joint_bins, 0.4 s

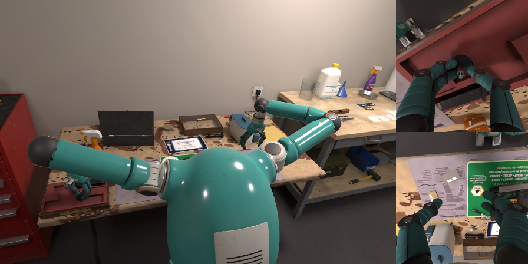R joints 124 107 -89 132 107 -86 -40, 371 -326 191, 0 -1 -100, 0 100 -1, 76, tips 0 -47 146, 12 46 147, -12 46 147. L joints 56 121 -66 114 -75 49 72, 336 525 41, 0 1 -100, 49 87 1, 17, tips 0 18 145, 12 -17 146, -12 -15 145. Torso joints 385. Base. Camera -560 313 943, 79 -28 -54, -28 -96 9

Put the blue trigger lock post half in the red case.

128 128 128 128 128 128 128 153 128 128 128 128 128 128 128 128 128 133 140 134 130 141 138 119 43 128 128 128 128 128 128 128 127 129 128 128 128 128
